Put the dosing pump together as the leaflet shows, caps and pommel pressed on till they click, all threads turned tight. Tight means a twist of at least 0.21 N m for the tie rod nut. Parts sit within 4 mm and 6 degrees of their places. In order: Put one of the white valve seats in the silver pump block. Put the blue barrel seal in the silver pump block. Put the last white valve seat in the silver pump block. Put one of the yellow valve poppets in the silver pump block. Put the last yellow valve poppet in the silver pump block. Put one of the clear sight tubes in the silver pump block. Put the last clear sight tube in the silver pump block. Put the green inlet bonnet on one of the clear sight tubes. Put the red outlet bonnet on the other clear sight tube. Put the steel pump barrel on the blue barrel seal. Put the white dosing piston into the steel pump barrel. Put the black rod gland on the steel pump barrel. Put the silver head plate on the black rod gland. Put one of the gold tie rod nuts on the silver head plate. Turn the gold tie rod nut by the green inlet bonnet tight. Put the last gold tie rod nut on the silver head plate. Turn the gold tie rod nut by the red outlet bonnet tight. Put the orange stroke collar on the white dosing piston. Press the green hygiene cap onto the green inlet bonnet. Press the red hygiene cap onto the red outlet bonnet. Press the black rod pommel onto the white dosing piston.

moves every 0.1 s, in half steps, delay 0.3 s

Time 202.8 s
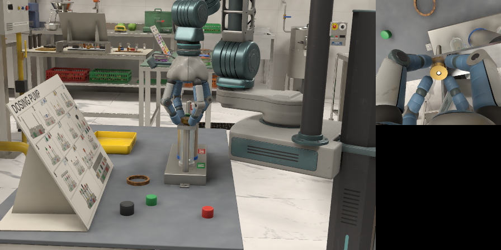C513 R503569564500600499588501548033t500474658i527500657m500526657r474500657e539471618

Rt500500499i498500501r504500501
Rt500503498i497500498m500495498r502500499
Rt500508496i490500495m500487494r509500495
Rt500512495i483500491m500481491r515500492
Rt500513494i482500491m500480490r517500491
R500498500500524500500r516500492
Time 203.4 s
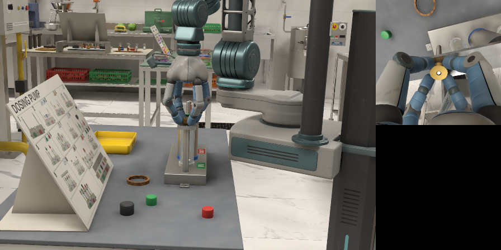C513 R503569564500600499588501548027t500478657i523500658m500523658r477500658e539471618

R500498500500568500500m500481491
R500498500500600500500t500512495
R500498500500612500500
R500498500500614500500
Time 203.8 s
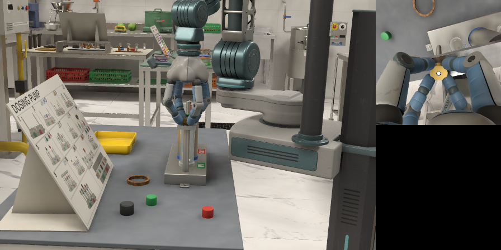C513 R503569564500600500591501542024t500479657i522500657m500522657r479500656e539471618

R500498500500614500500
R501498499499612499500
R501498499499612499500
R500498500500612500500
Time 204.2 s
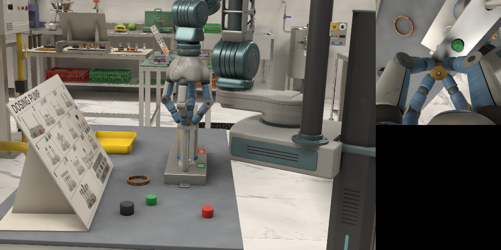C513 R503569564499600500590501456024t500479657i522500657m500522657r479500656e539471618

R501498499500612500500
R500498497500614500500
R499498499499614499500
R499498499499612499500
